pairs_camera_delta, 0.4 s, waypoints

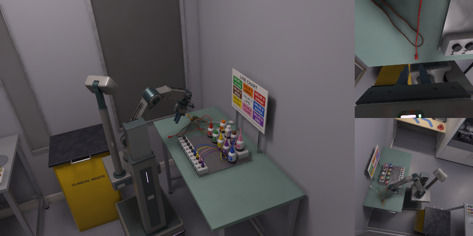R -10 22 2181, -33 87 38, 33 48 -81, 26. Base. Camera 1295, -9 -85 -53

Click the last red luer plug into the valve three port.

position x=-13 y=+40 z=+4 rotation rx=-5.7 ry=-6.1 rz=+15.0 | base forward=+0 left=+0 turn_left=+0.0
